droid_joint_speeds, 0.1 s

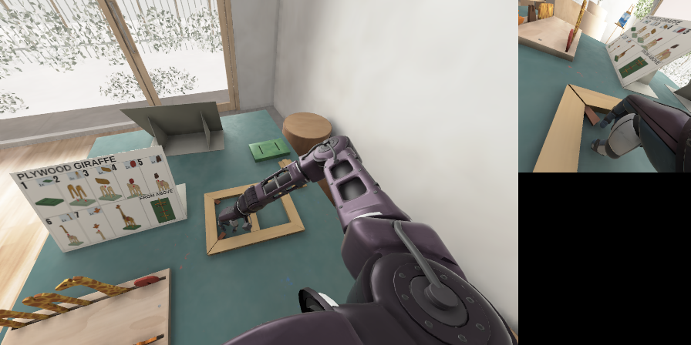R joints 77 36 -125 99 57 -13 34, 421 -41 815, -17 11 -98, 59 81 -1, 12, tips 12 22 105, 13 56 106, 5 37 62, -8 34 55, -18 33 50. Torso joints 726. Base. Head -24 48. Camera 123 -35 1445, 61 -27 -75, -41 -91 0

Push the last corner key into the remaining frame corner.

[0.33, -0.30, -0.57, -0.08, 0.32, 0.40, -0.29, 0.85, 0.000, 0.000, 0.000, 0.000, 0.000, 0.000, 0.000, 0.000, 0.000, 0.000, 0.000, 0.000, 0.000, 0.000, 0.000, -0.001, 0.000, 0.000, 0.00, 0.00, 0.00]
